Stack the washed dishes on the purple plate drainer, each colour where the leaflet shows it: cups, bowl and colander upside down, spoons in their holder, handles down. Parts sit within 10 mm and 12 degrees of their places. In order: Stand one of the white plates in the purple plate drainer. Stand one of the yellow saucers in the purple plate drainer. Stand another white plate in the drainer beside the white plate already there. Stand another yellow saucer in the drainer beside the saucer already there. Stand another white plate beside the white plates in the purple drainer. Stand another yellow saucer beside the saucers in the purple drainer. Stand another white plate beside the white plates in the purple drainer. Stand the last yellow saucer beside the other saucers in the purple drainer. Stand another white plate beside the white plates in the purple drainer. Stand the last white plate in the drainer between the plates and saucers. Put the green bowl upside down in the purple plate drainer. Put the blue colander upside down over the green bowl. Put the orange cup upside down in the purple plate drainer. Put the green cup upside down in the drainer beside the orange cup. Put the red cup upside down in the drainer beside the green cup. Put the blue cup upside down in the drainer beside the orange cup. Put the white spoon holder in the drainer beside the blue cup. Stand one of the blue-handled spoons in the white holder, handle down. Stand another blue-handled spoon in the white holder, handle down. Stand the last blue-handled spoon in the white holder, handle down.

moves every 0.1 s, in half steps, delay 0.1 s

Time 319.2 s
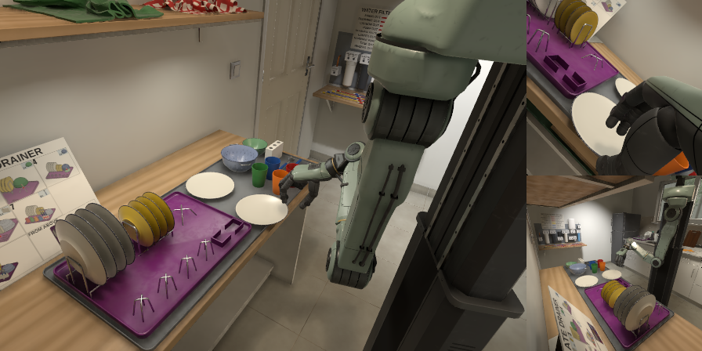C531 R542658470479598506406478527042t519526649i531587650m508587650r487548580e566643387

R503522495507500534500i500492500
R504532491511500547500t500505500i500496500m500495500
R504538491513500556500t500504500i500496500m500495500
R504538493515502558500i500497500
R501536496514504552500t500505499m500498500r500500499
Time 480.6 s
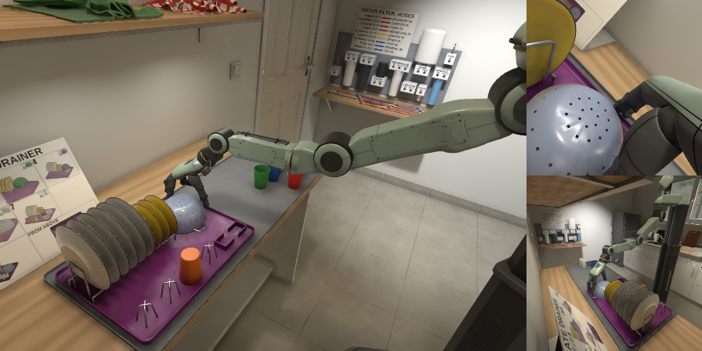C531 R451667475503600499404503528115t519487647i530621651m508625650r486549579e558596440

R510500492
R507500493i501505499
R505500495i501505498
R503500495i501505498
Ri500501500
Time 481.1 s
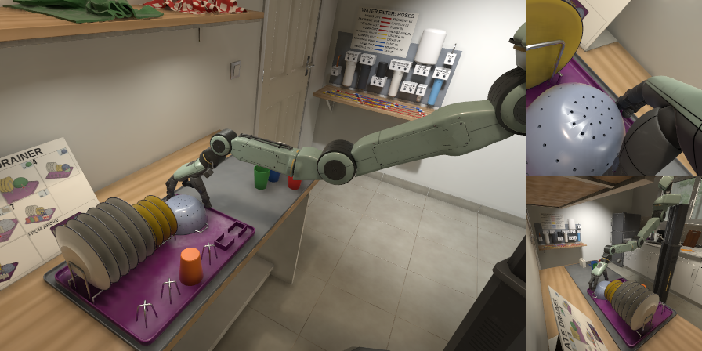C531 R453667473503600499404503528115t519487647i531626649m508625650r486549579e561601438

R502500500i500499501
hold
R502500500
hold
hold
R497500504
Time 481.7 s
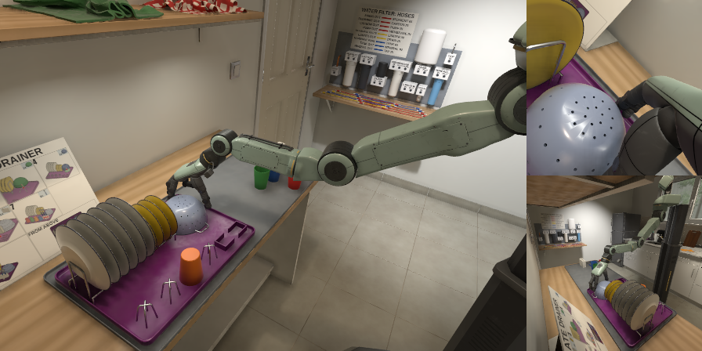C531 R453667473503600499404503528115t519487647i531625649m508625650r486549579e561602438

R494494507
R491480513
R491462516
R495440515
R502430513
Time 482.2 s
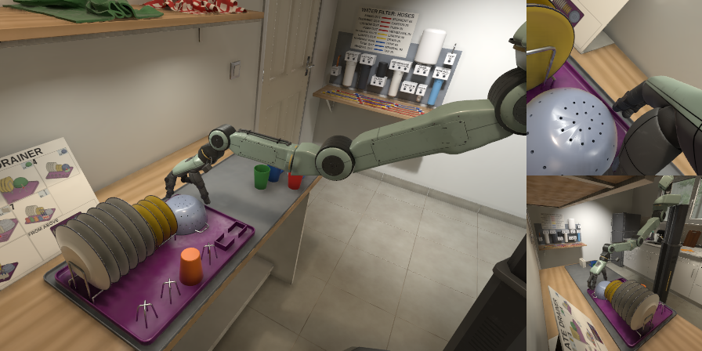C531 R451663476503600499404503528115t519487647i531624650m508625650r486549579e559598439

R502440509
R503462505
R502482502
R500494502
hold
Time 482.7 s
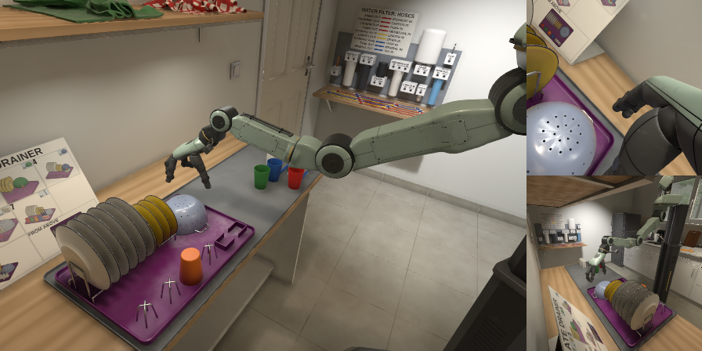C531 R452650478503600499404503528115t519487647i531624650m508625650r486549579e559598440

hold
hold
R501500506494502509500t500506501i500499500m500499500
R500500512490504520500t500510501i500495500m500495500
R503500523483510535500t500512501i500493500m500492500
